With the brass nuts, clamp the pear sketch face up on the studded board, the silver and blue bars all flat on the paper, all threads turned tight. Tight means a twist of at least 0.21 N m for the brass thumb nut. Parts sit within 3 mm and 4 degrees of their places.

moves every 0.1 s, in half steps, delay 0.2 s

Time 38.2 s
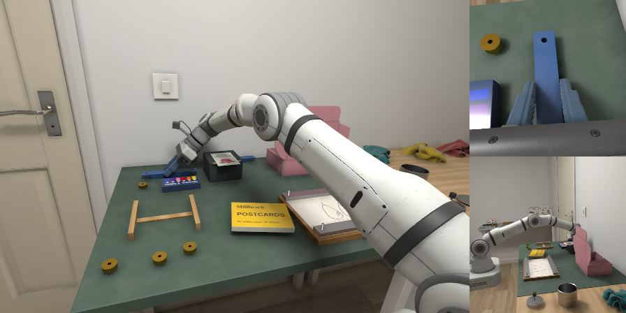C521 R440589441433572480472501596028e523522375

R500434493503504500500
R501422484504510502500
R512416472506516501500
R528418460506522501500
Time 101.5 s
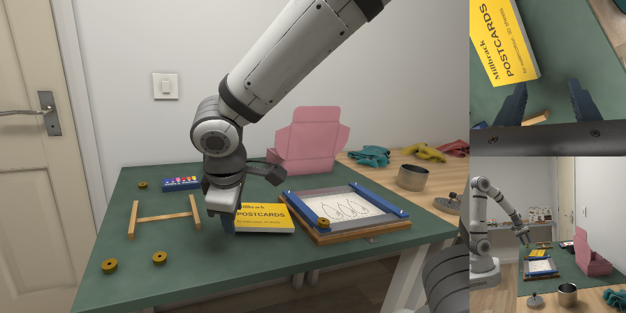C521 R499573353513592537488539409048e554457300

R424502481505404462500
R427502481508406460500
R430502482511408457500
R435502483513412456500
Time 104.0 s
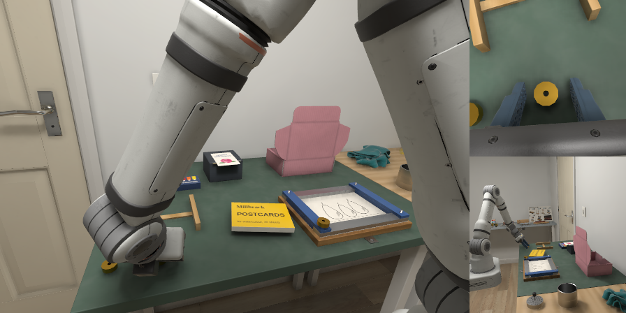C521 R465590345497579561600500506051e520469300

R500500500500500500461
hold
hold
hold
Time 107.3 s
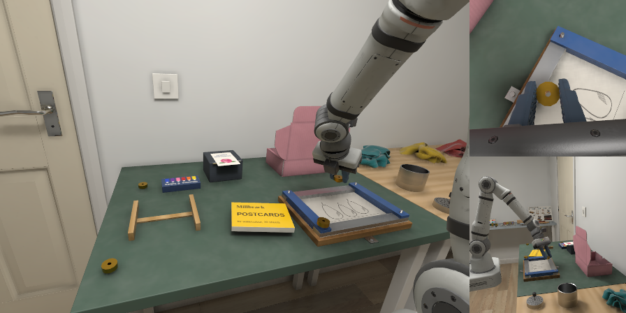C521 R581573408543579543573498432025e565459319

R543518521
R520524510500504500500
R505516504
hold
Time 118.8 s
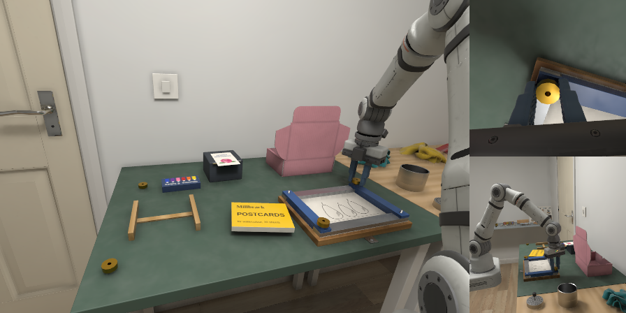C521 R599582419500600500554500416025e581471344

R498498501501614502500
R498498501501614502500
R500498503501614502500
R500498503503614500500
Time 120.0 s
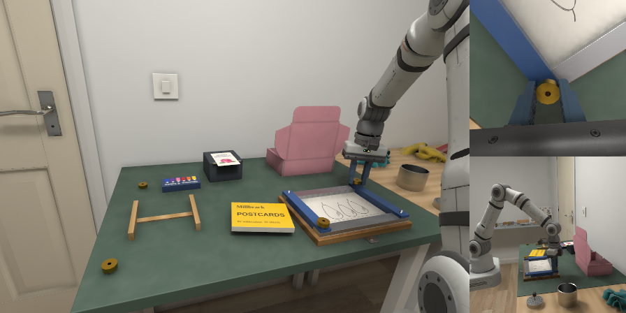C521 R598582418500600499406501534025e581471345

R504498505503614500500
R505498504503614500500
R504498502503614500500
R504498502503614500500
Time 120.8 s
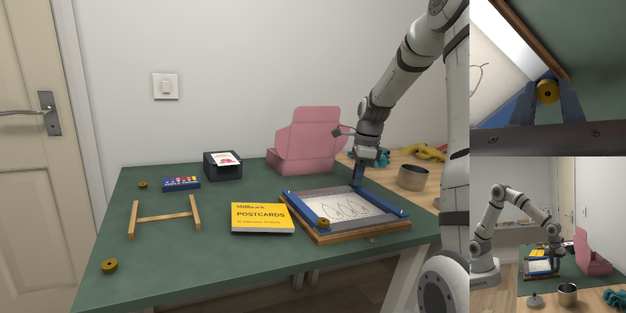C521 R598582419499600499542501591025e581472345

R504498499502610499500
R503498500502590499500
R502498499502564499500
R502498499502534499500
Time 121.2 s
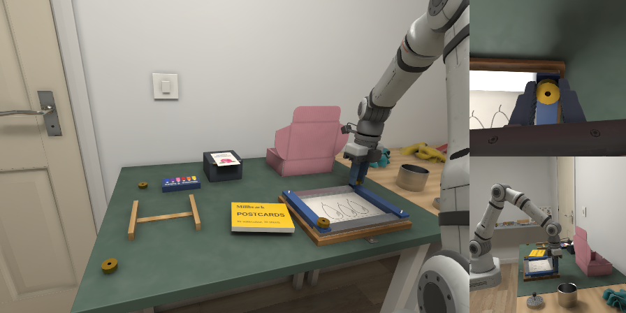C521 R598582419500600499595501531025e581472345

R502498499502512499500
hold
hold
R502498499502478499511
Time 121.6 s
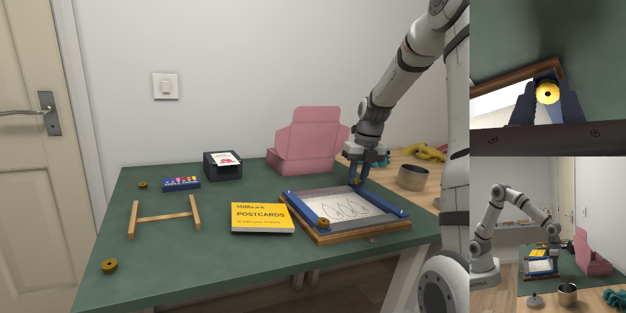C521 R598582419500600500600500501025e581471345

R502498499502454499500
R502498499500424497500
R502498499499400498500
R500500500499388498500
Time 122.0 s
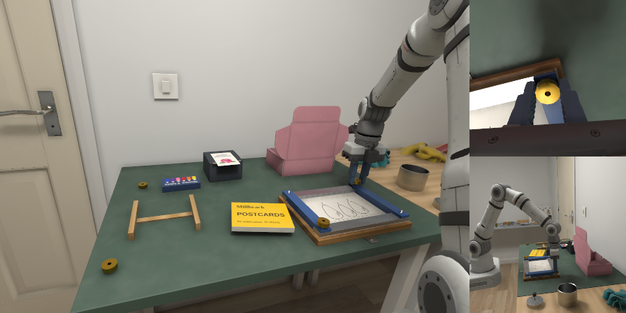C521 R598582419500600500599500516031e581471344

R500500500500386500500
R500500500500386500500
R500500500500386500500
R500500500499386498500
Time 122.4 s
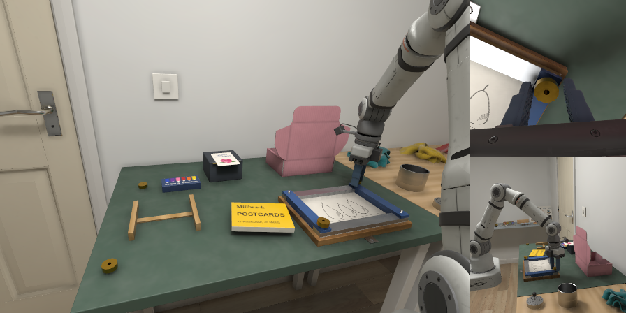C521 R599582419500600500559500581036e581471344

R500498500499386498500
R500498500500386500500
R500500500500386500500
R500500500499386498500
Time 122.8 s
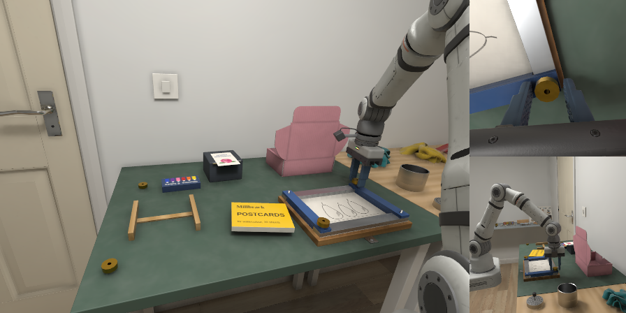C521 R599582419500600500480500598036e581471344

R500500500499386498500
R500500500500386500500
R500500500500386500500
R500500500499386498500
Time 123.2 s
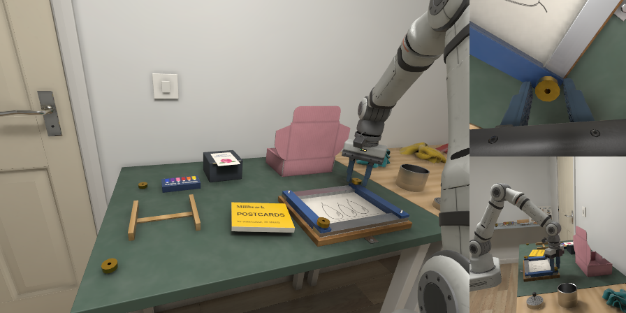C521 R599582419500600500414500551036e581471344

R500500500500386497500
R500498500500388500500
R499498498500388500500
R500500500499386498500
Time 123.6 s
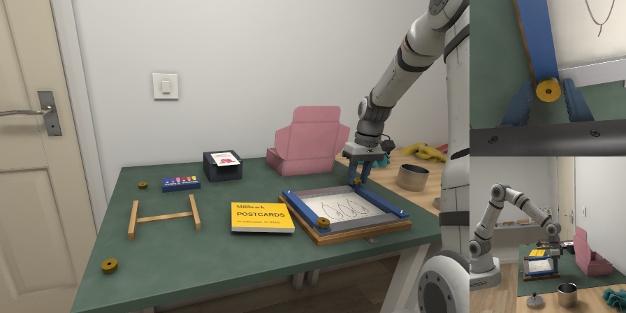C521 R599582419500600500404500471036e581471344

R500500500500386497500
R500500500500386500500
R502500499500386500500
R502500499499386498500
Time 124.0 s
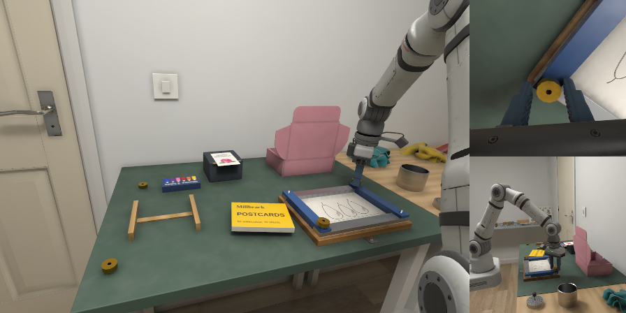C521 R598582419500600500457500410036e581471344

R500500500500386497500
R498498501500386500500
R500498500500390500500
R500500500500410500500
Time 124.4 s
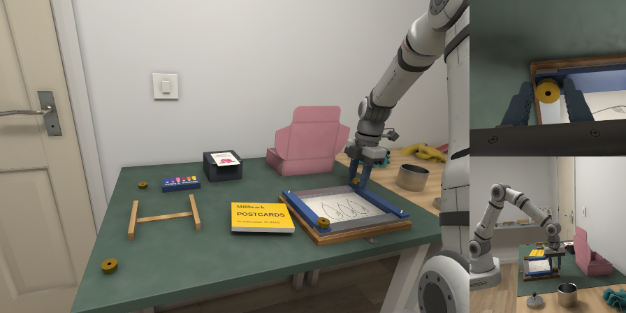C521 R599582419500600500538500407036e581471344

R500500500500440500480
R500500500500486500500
R502500499500532500500
R500500500500574500500
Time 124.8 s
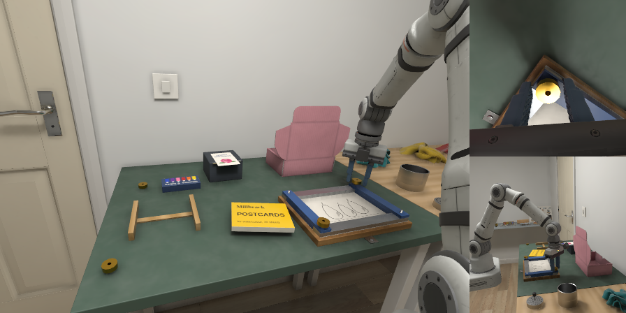C521 R598582419500600500586500449036e581471344

R500500500500600500500
R500500500500612500500
R500500500501614502500
R500498500501614502500
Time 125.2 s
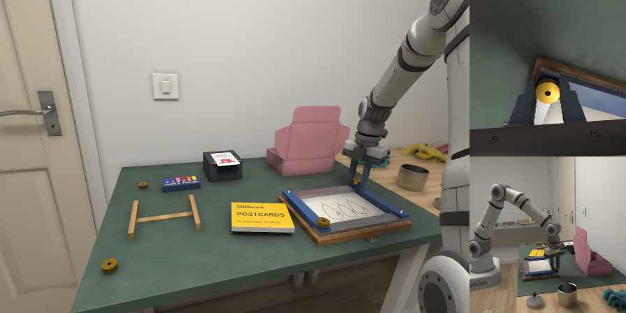C521 R599582419500600500555500417025e581471344

R498498501501614502500
R498498501501614502500
R500498503501614502500
R500498503501614502500
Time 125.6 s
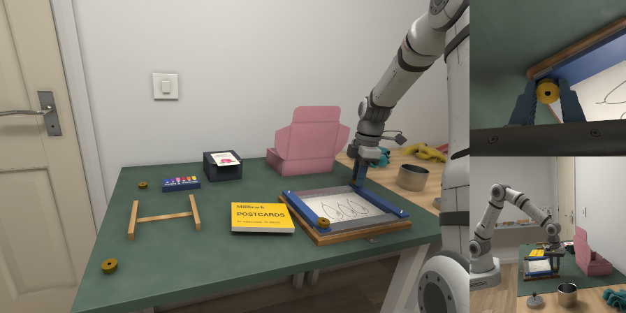C521 R599582419500600500476500403025e581471344

R500498503503614500500
R500498503503614500500
R501498504503614500500
R501498504503614500500
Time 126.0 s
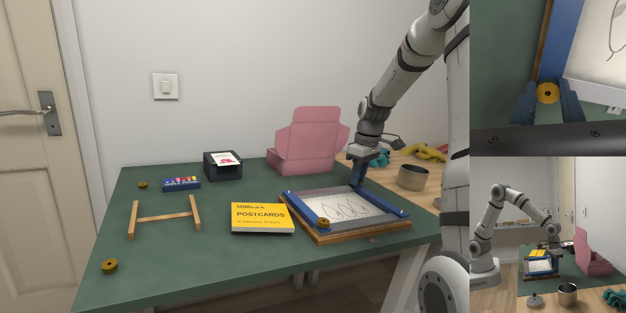C521 R599582418501600499412500453025e581471344

R501498504503614500500
R501498504503614500500
R502498503503614500500
R504498505504614499500
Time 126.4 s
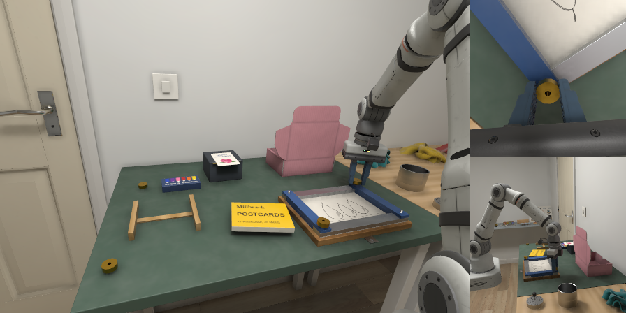C521 R598582418500600499406501533025e581471345

R504498505504614499500
R504498502503614500500
R504498502503614500500
R504498502503614500500
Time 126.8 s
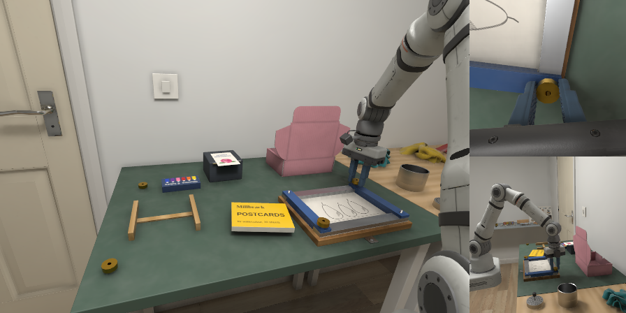C521 R598582418500600499461501592025e581472345

R504498502503616500500
R504498502503616500500
R503498500502614499500
R503498500502614499500
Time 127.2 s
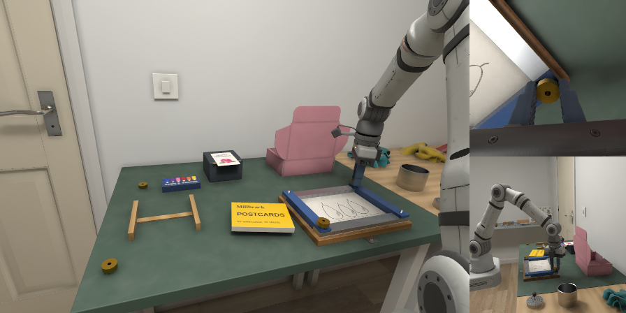C521 R598582419500600499542501591025e581472345

R503498500502610499500
R503498500502590499500
R502498499502564499500
R502498499502534499500
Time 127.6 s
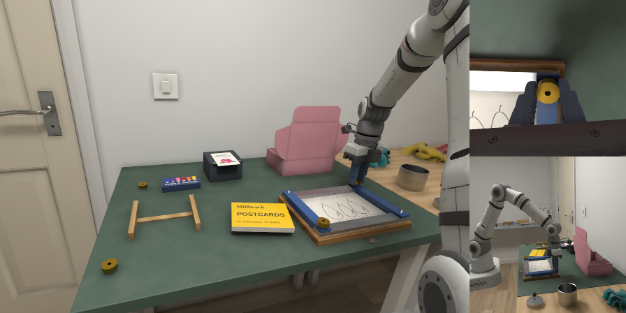C521 R598582419500600500595501531025e581472345

R502498499502512499500
hold
hold
R502498499500478500511
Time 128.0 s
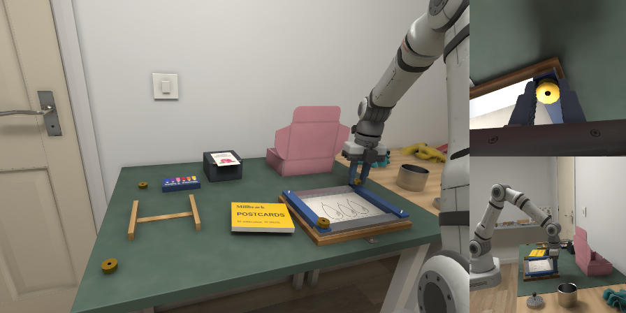C521 R598582419500600500600500500025e581471344

R502498499500454500500
R502498499502422499500
R502498499500398497500
R500498500499388498500
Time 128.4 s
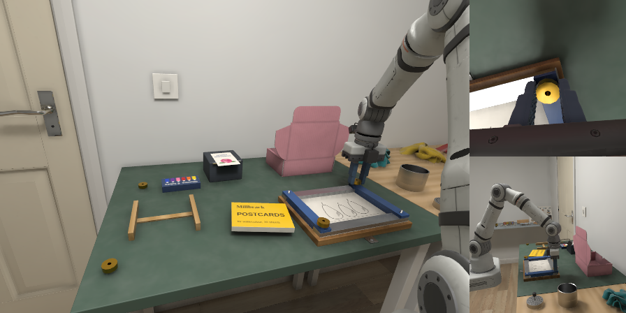C521 R598582419500600500599500515026e581471344

R500500500499386498500
R500500500500386500500
R499500498500386500500
R500500500499386498500
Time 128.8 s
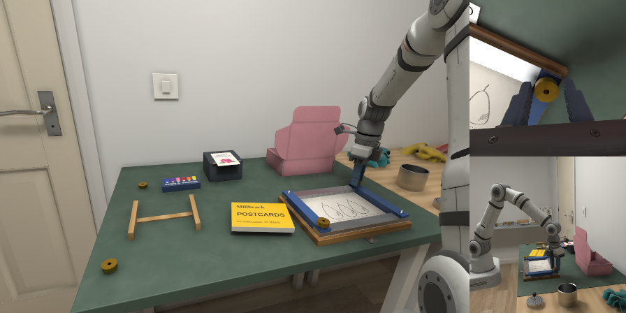C521 R599582419500600500560500580036e581471344

R500500500499386498500
R500500500499386498500
R500500500500386500500
R500500500500386500500
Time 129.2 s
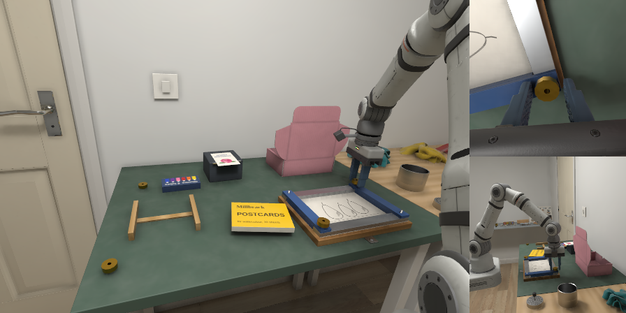C521 R599582419500600500480500598036e581471344

R500498500499386498500
R500498500499386498500
R500500500499388498500
R500500500500388500500
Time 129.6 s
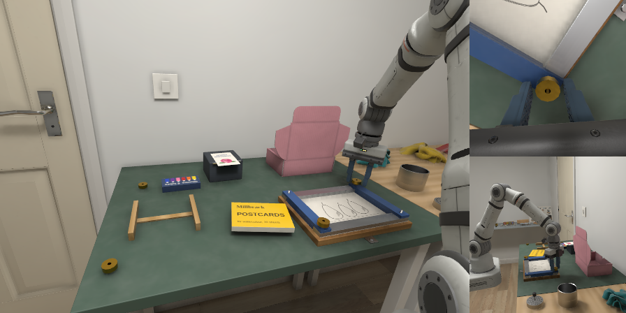C521 R599582419500600500414500551036e581471344

R500500500500386500500
R500500500499386498500
R500500500499386498500
R500500500500386500500
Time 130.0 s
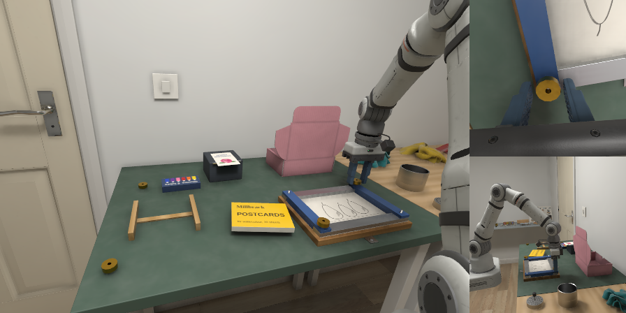C521 R598582419500600500404500472036e581471344

R502498499500386500500
R502498499500386497500
R500500500500386497500
R499500498500386500500
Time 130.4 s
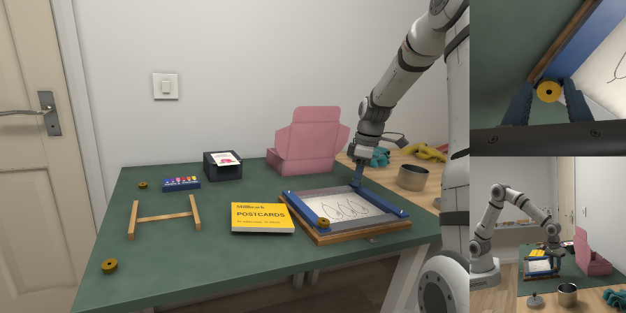C521 R599582419500600500456500410036e581471344

R500500500500386500500
R500500500499386498500
R500500500499390498500
R500500500500410500500
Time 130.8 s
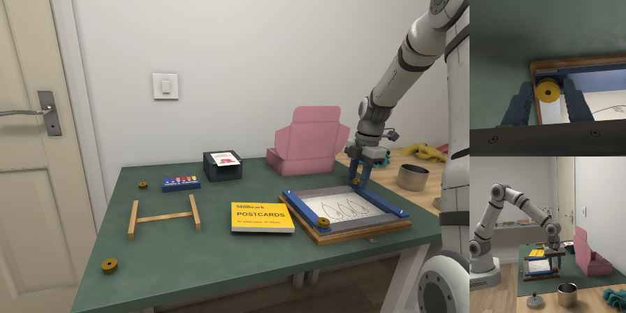C521 R599582419500600500537500407036e581471344

R500498500500440500480
R500498500500488500500
R500500500500532500500
R500500500501574502500
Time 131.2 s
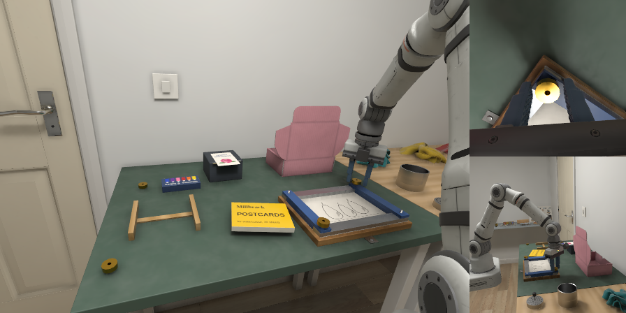C521 R599582419500600500586500449036e581471344

R500500500501600502500
R500500500501612502500
R500500500501614502500
R498500501501614502500
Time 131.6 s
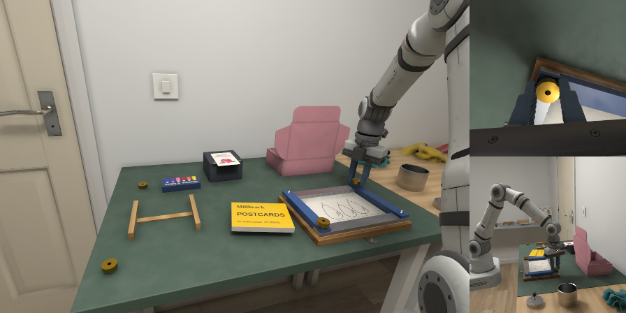C521 R599582419500600500555500416025e581471344

R498500501501614502500
R498500501501614502500
R500500503503614500500
R500500503503614500500
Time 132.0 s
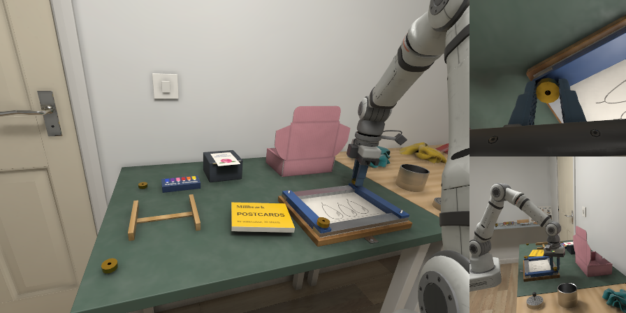C521 R599582419500600499475500403025e581471344

R500500503503614500500
R500500503503614500500
R501500504503614500500
R501500504503614500500
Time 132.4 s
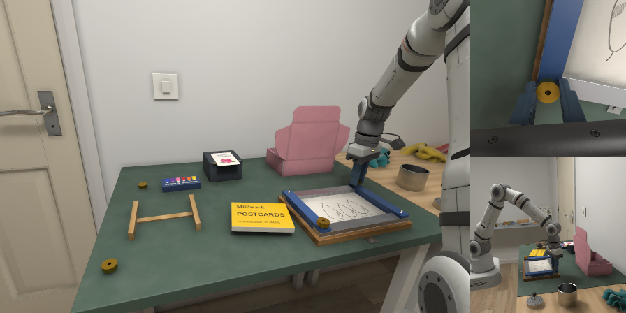C521 R599582418500600499412500453025e581471344

R501500504503614500500
R501500504503614500500
R504500505504614499500
R504500505504614499500
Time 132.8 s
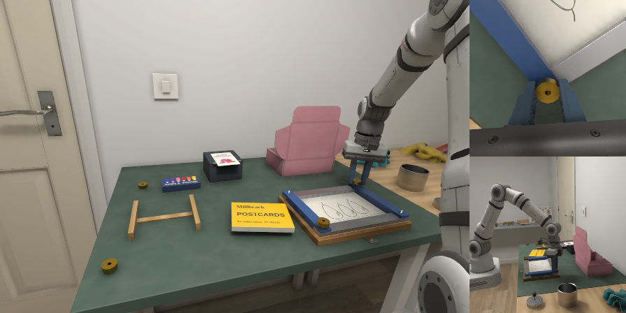C521 R598582418500600499406500534025e581471345

R504500505503614500500
R505500504503614500500
R504498502503614500500
R504498502503614500500
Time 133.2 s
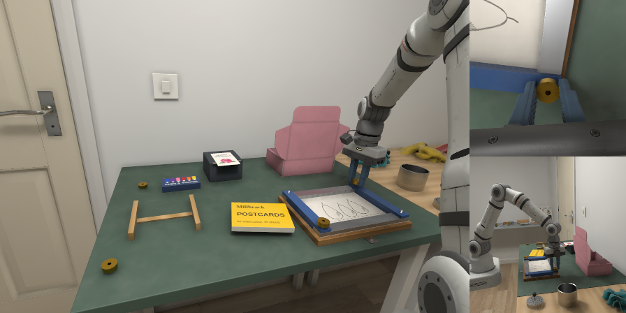C521 R598582418500600499462501592025e581471345

R504498502503614500500
R504498502502614499500
R504498499502614499500
R504498499502614499500
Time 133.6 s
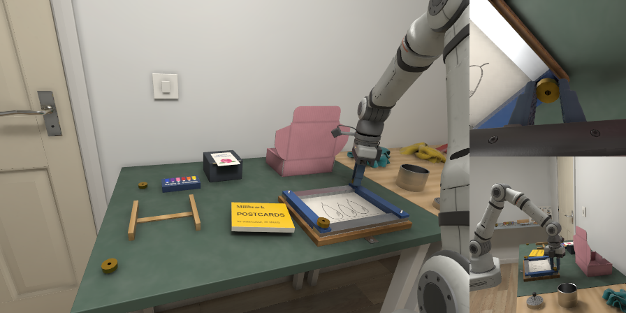C521 R598582419500600499542501591025e581472345

R504498499502610499500
R503498500502590499500
R502498499502564499500
R502498499502534499500
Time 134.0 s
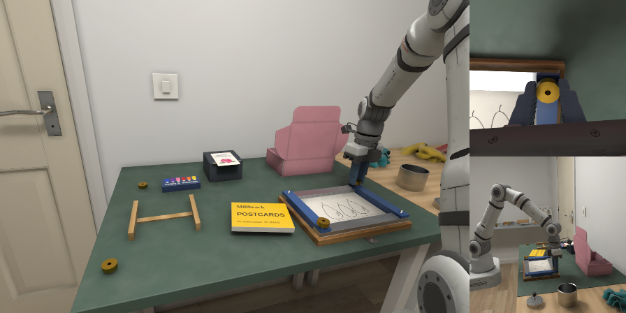C521 R598582419500600499595501531025e581472345

R502498499502512499500
hold
hold
R502498499502478499511
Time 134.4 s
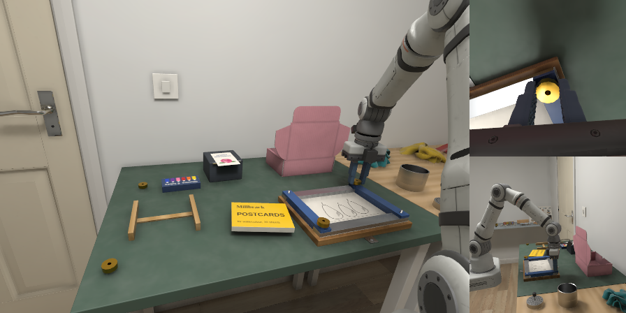C521 R598582419500600500600500501025e581471344

R502498499502454499500
R502498499500426500500
R500500500499406498500
R500500500499396498500
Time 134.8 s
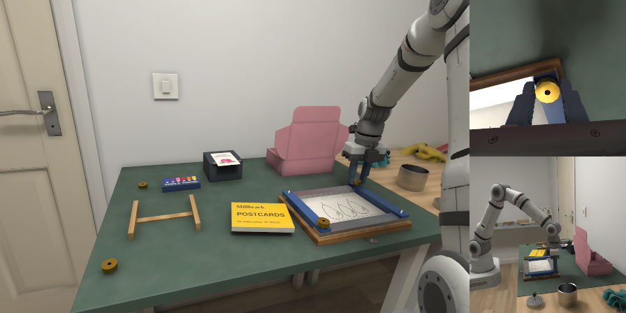C521 R598582419500600500599500516034e581471344

R500500500500396500500
R500500500500396500500
R500500500502394499500
R500500500500394497500
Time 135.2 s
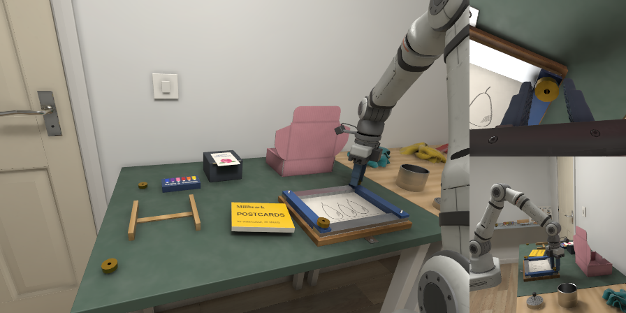C521 R598582419500600500564500577036e581471344

R500498500499396498500
R500500500499396498500
R500500500500394500500
R500500500500394500500
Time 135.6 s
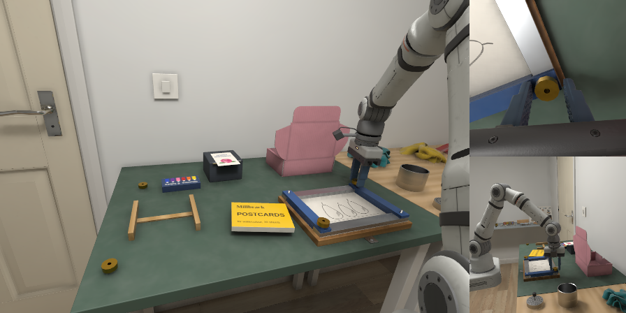C521 R599582419500600500492500600036e581471344

R500500500499394498500
R500500500499394498500
R500498500499396498500
R502500499500396500500
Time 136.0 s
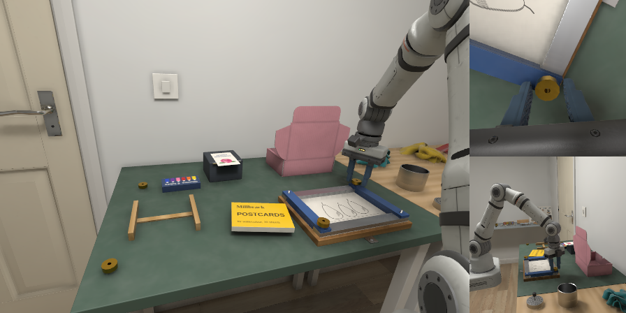C521 R599582419500600500425500566036e581471344

R500500500500394500500
R500500500499394498500
R500500500499394498500
R500500500499396498500
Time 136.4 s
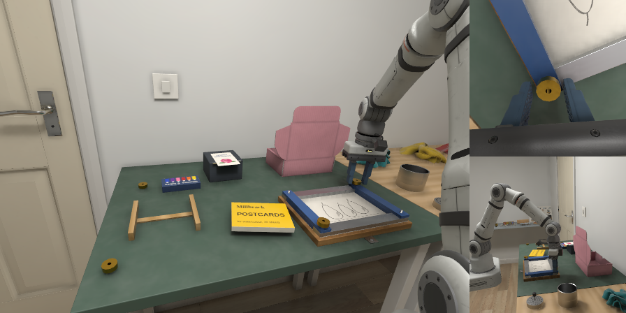C521 R599582419500600500400500495036e581471344

R500498500500396500500
R499498498500394500500
R502500499500394500500
R500500500500396497500
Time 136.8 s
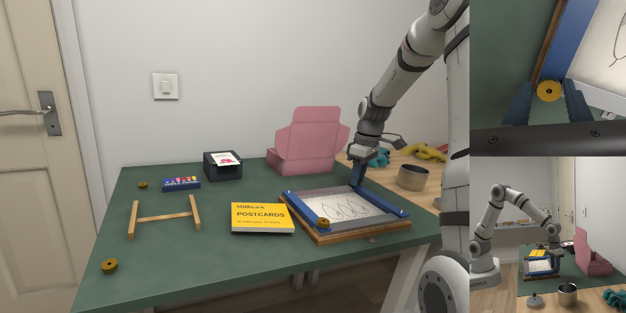C521 R598582419500600500432500427036e581471344

R500500500500398497500
R500498500500414500500
R500500500500442500480
R500500500500488500500
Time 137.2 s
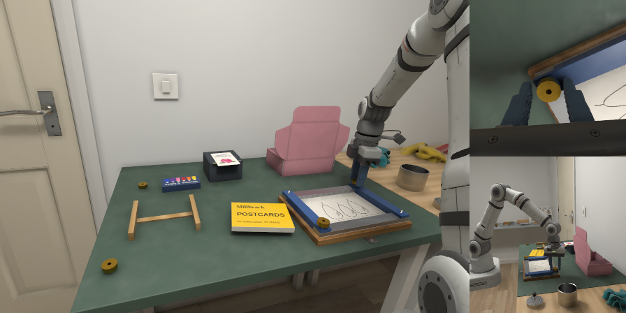C521 R598582419501600500501500400036e581471344

R499500498500532500500
R500500500500568500500
R500500500501590502500
R500500503501602502500
